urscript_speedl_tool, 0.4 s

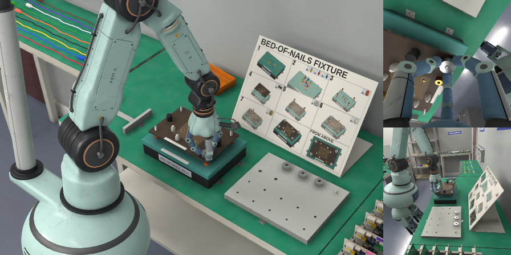R -19 1172 1294, 0 100 0, -75 0 -67, 22, tips 0 -19 146, 17 9 147, -16 10 146. Base. Camera 2081, -3 64 77, 100 5 0

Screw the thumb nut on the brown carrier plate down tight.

speedl(in_tool([0.002, 0.000, 0.001, 0.00, 0.00, -1.89]), a=5)
rq_move(206)
set_thumb([0.000, -0.011, 0.002])
set_index([0.014, 0.006, 0.003])
set_middle([-0.012, 0.006, 0.003])
set_base([0.000, 0.000, 0.000])
